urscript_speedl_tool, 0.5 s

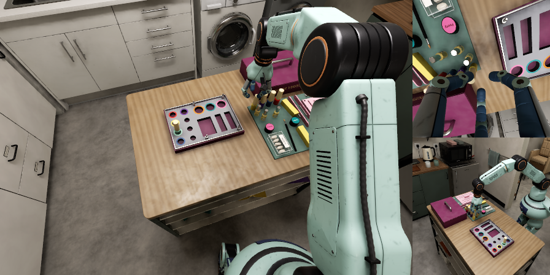R 191 575 562, -1 100 0, -86 -1 51, 33, tips 0 -25 146, 21 12 146, -21 12 146. Base. Head 7 59. Camera 701, 0 85 52, 100 0 0

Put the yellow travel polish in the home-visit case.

speedl(in_tool([-0.041, -0.032, 0.000, 0.00, 0.01, 0.02]), a=5)
rq_move(197)
set_thumb([0.000, 0.000, 0.000])
set_index([0.000, 0.000, 0.000])
set_middle([0.000, 0.000, 0.000])
set_base([0.000, 0.000, 0.000])
set_head([0.00, 0.00])
